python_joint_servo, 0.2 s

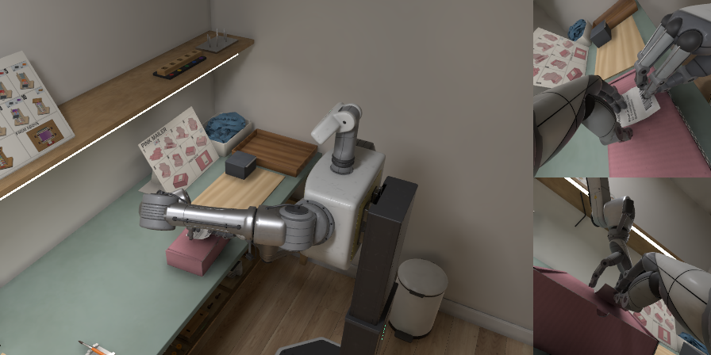R joints 0 14 -49 98 -90 -46 97, 533 -18 930, 85 6 -53, 53 4 85, 0, tips 17 44 133, 26 55 135, 7 56 134, -11 51 130. L joints 85 37 -111 80 -60 25 146, 601 13 914, -3 12 -99, -28 95 12, 38, tips 14 -22 134, 25 -76 134, 6 -77 134, -11 -80 131. Torso joints 813. Base. Camera -267 1144 2171, 36 -73 -58, -89 -46 2
right.servo_j([0.007, 0.238, -0.860, 1.718, -1.565, -0.809, 1.694])
right.gripper.move(0.000)
right.move_thumb(0.017, 0.044, 0.133)
right.move_index(0.026, 0.055, 0.135)
right.move_middle(0.007, 0.056, 0.134)
right.move_ring(-0.011, 0.051, 0.130)
left.servo_j([1.490, 0.647, -1.938, 1.400, -1.041, 0.434, 2.541])
left.gripper.move(0.038)
left.move_thumb(0.014, -0.022, 0.134)
left.move_index(0.025, -0.076, 0.134)
left.move_middle(0.006, -0.077, 0.134)
left.move_ring(-0.011, -0.080, 0.131)
torso.move(0.813)
base.move(0.000, 0.000, 0.000)

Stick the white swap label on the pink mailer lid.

right.servo_j([0.008, 0.237, -0.858, 1.720, -1.560, -0.807, 1.688])
right.move_thumb(0.013, 0.058, 0.127)
right.move_index(0.022, 0.044, 0.131)
right.move_middle(0.006, 0.051, 0.132)
left.servo_j([1.484, 0.638, -1.946, 1.388, -1.043, 0.439, 2.540])
left.gripper.move(0.043)
left.move_index(0.025, -0.082, 0.136)
left.move_middle(0.006, -0.081, 0.136)
torso.move(0.812)
